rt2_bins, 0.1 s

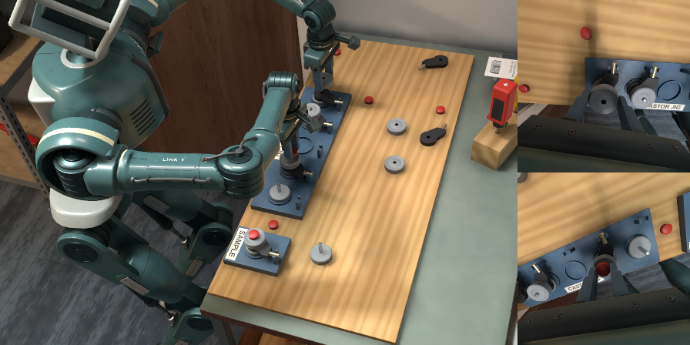R 416 60 113, 0 0 -100, -43 -90 0, 23. L 486 305 113, 0 1 -100, -43 -90 -1, 49. Base. Camera 598 -1097 1390, -15 64 -75, 99 9 -12

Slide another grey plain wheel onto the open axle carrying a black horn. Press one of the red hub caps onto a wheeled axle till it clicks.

0 126 129 126 128 128 128 255 126 129 126 128 128 128 165 128 128 128
